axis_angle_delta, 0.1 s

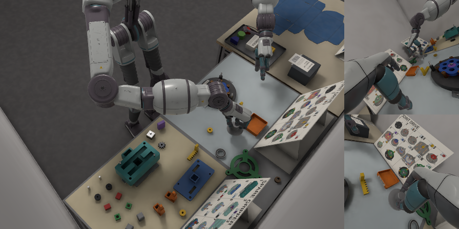R 747 -39 935, 1 0 -100, 80 59 1, 12, tips 21 35 153, 23 80 154, 9 54 85. L 622 259 968, 37 -34 -87, -64 58 -50, 73, tips 21 6 153, 21 -122 154, 9 -54 93. Base. Camera 1150 -829 2249, -40 38 -83, 66 75 3

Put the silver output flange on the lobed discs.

right position: -1.9 1.1 3.6; rotation: 0.02 0.21 -0.98 2.4; gripper: 0.0; thumb: 0.1 0.7 -0.2; index: 0.1 -0.8 -0.2; middle: 0.0 0.0 -0.3
left position: 0.0 0.0 0.0; gripper: 7.4; thumb: 0.0 0.0 0.0; middle: 0.0 0.0 -0.1
base: 0.0 0.0 0.0
